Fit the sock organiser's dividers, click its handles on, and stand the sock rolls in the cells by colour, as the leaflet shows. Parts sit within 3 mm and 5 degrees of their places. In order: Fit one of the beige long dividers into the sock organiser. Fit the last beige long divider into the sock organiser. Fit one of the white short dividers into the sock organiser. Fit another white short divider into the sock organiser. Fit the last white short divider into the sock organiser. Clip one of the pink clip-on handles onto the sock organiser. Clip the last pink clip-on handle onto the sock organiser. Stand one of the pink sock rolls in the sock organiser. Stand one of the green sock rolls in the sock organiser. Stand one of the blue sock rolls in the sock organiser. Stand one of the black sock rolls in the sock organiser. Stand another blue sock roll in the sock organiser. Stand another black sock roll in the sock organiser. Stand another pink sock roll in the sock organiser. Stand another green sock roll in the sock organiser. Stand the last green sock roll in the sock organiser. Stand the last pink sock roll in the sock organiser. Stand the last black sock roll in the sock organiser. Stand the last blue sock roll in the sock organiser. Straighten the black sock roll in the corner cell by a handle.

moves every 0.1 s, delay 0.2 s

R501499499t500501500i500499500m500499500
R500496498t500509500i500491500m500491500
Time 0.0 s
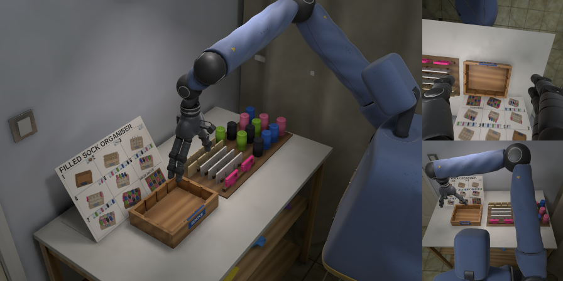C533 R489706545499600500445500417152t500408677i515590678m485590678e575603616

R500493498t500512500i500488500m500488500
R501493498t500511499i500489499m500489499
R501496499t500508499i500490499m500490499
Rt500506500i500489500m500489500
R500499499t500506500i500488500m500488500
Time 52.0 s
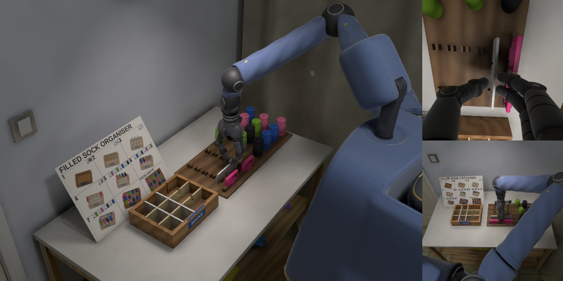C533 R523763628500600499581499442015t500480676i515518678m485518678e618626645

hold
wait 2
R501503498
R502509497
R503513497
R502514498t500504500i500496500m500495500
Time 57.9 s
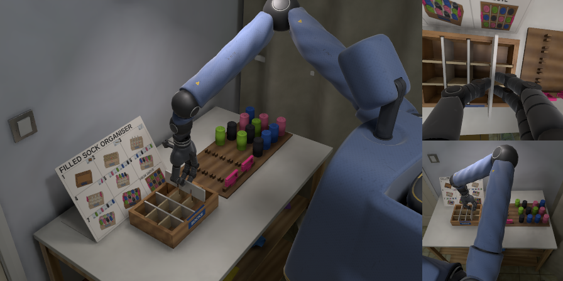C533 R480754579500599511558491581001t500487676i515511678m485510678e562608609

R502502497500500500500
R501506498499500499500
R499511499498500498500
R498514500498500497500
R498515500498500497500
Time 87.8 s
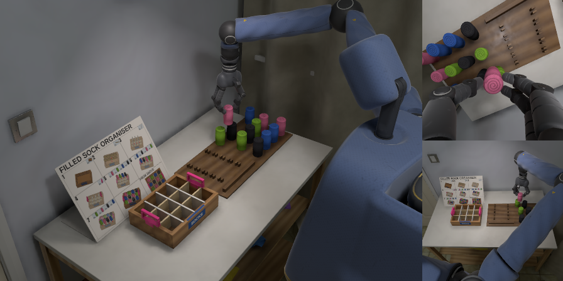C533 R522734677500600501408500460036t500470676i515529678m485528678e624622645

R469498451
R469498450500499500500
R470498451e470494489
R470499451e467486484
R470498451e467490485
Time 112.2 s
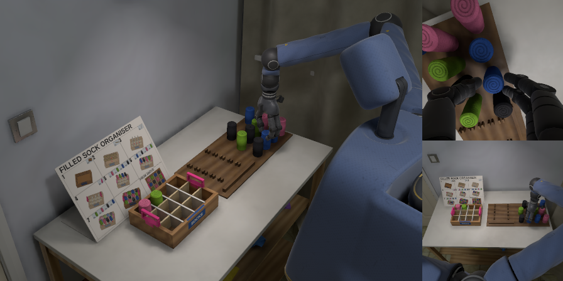C533 R566763675500600500553500415042t500467677i515532678m485531678e664636650

Rt500502499i500499499m500498499
Rt500506499i500497499m500497499
R500497499t500509498i500496499m500496499
R500489499t500507498i500497499m500496499
R500478498t500506499i500496499
R500463498t500504499e503483495
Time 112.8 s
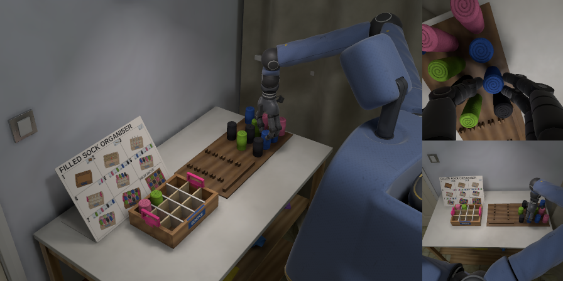C533 R566763675500600500553500415037t500470676i515529678m485529678e664636650

R499451498i500497499e505477493
R497445497e502477493
R494448494e498479494
R480464483t500503499e485484497
R466482470i500498500m500497499e471489500
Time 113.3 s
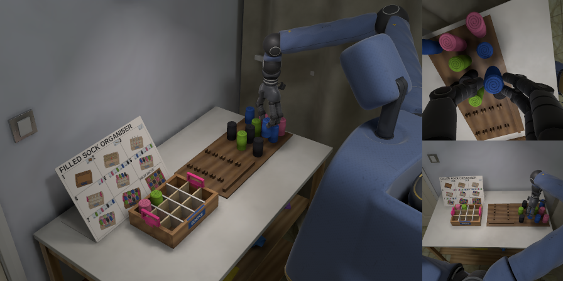C533 R566744674499600500553500415036t500470676i515529678m485529678e667627647

R459495463e463495502
R457498461e462497502
R459499461e462497501
R459498461e460496499
R459498461
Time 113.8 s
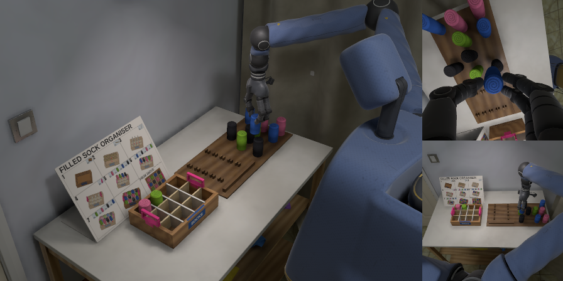C533 R547735658500600500553500415036t500470676i515529678m485528678e649620646

R458498461
R459498462
R459499462e458499495
R459499462e456497492
R458498462
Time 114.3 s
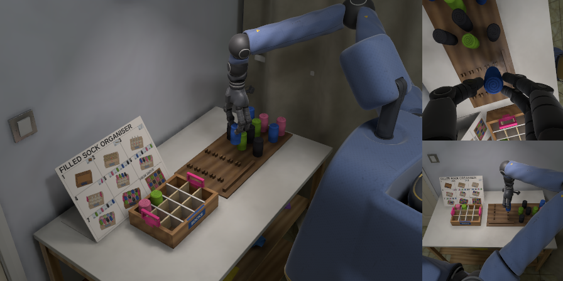C533 R526735639500600500553500415036t500470676i515529678m485528678e627618644

R458498461
R459499462
R458499462e455502487
R459499462e454501484
R458498461
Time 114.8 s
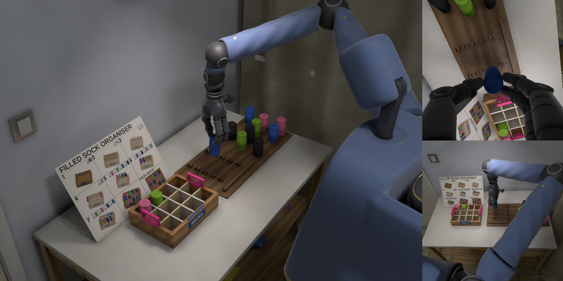C533 R506735621500600500553500415036t500470676i515529678m485528678e608618640

R459498462
R459499462e455494475
R459499462e454487469
R458498461e455492469
R460499463
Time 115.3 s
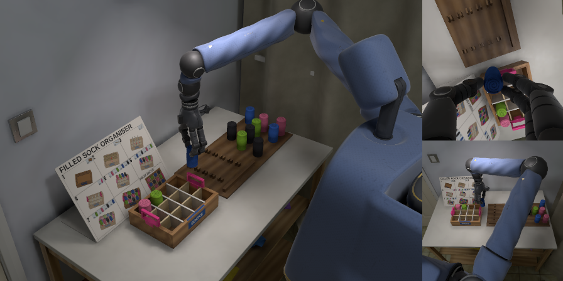C533 R482735600500600500553499415036t500470676i515529678m485528678e579615625

R465501468
R472502474
R483503483
R492503490
R497501496
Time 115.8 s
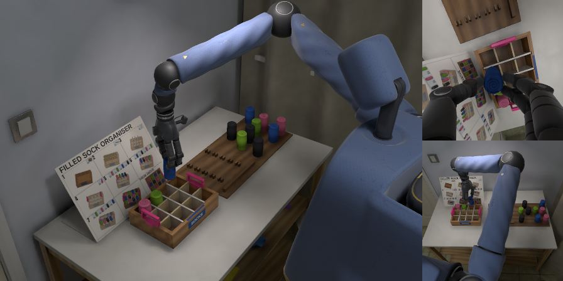C533 R464736585500600500553499415036t500470676i515529678m485528678e564616616

hold
hold
R500499498
hold
hold
hold
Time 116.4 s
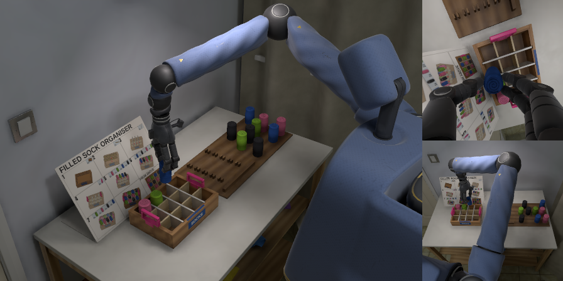C533 R462737582500600500553500415036t500470676i515529678m485528678e562617614

R500506498501500499500
R500514497
R499524497501500499500
R499529498501500499500e488517498
R500533498
R500532498
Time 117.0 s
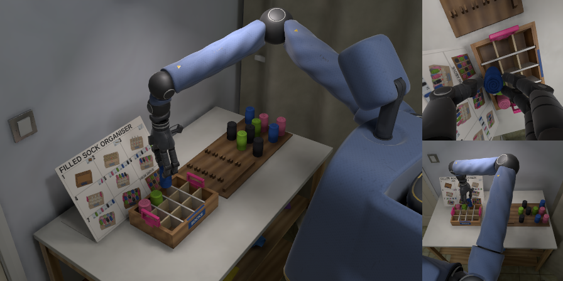C533 R462746582502600501553500415036t500470676i515529678m485528678e558622614

R501530499500500500500
R501525499
R500516499
R500509499
R500504499
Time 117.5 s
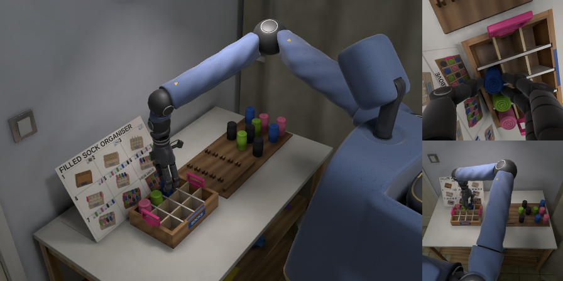C533 R462760582502600500553499415035t500470676i515529678m485528678e555630615

R500504498
hold
R500501499
hold
hold
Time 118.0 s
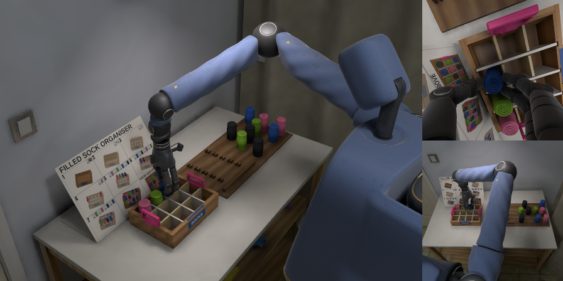C533 R462762582502600501553500415035t500471676i515529678m485528678e555633615

R500499499
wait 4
Rt500502500i500497499m500498500
hold
hold
R500499499
Rt500501500i500499500m500499500
R500500498t500499500i500501500m500501500
R501501498t500498500i500502500m500502500
Rt500497500i500503500m500503500
Rt500496500i500504500m500504500
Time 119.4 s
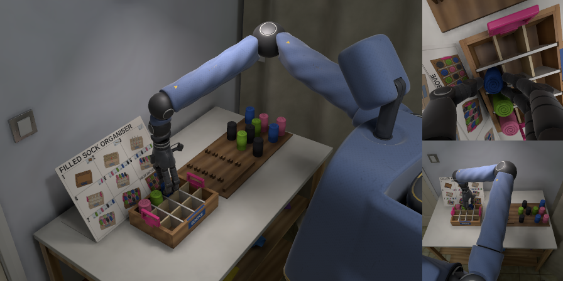C533 R462763582502600501553500415038t500469676i515529678m485529678e555633615

Rt500493500i500507500m500508500
Rt500494500i500506500
Ri500505500
Rt500498500
hold
